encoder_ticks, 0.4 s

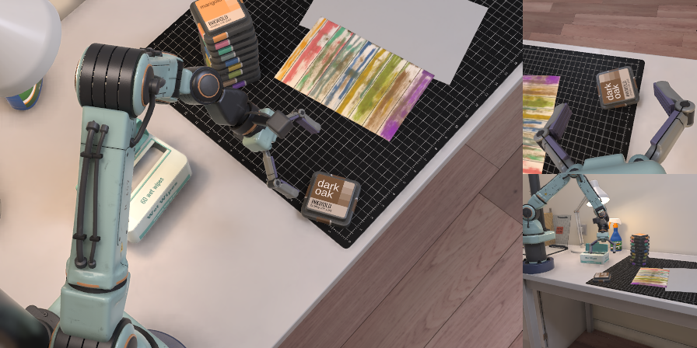R joints -25 45 5 111 52 22 -102, 379 5 111, 24 -65 -72, -94 -34 0, 92. Camera -14 -315 1170, 29 31 -91, 62 -78 -7
1758,2563,2104,3310,2640,2295,886,92

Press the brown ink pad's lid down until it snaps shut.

done
